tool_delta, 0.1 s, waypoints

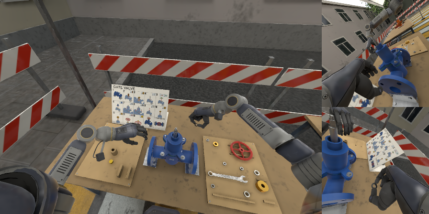R 196 550 414, -12 98 -14, -77 0 64, 6, tips 18 31 106, 18 60 108, 7 44 68, -10 41 60, -21 40 55. L -102 547 318, 43 89 15, -84 45 -30, 40, tips 15 -19 124, 21 -74 125, 4 -74 125, -12 -75 122, -28 -77 109. Base. Camera 1490, 0 70 71, 100 0 0

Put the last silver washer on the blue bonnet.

R518518490502500487497t500501499i500498499m500500499r499501498l500500499 L500499500500500500499t500500499i500500500m500500500r500500500l500500500 B500500500
